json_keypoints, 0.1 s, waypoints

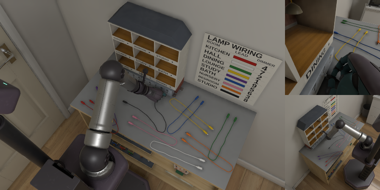R 634 13 15, 50 2 -87, 5 -100 1, 0, tips 19 36 106, 19 56 108, 6 45 63, -10 43 56, -22 42 51. Base. Camera -88 -370 1327, 43 30 -85, 51 -86 -5
{"arm": {"points": [574.9, 10.5, 119.3, 634.0, 22.6, 15.1, 634.9, 2.6, 15.2], "thumb": [18.8, 35.8, 106.0], "index": [18.5, 56.4, 107.7], "middle": [6.5, 45.1, 62.9], "ring": [-9.9, 43.1, 55.9], "little": [-21.7, 41.6, 51.1]}, "base": [0.0, 0.0, 0.000]}

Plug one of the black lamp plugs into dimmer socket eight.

{"arm": {"points": [577.5, 9.9, 123.0, 636.6, 22.0, 18.8, 637.5, 2.0, 18.9], "thumb": [21.8, 53.8, 96.0], "index": [22.5, 39.4, 94.7], "middle": [6.5, 44.4, 62.6], "ring": [-10.0, 43.2, 55.9], "little": [-21.7, 42.1, 50.7]}, "base": [-0.1, 0.1, 0.000]}
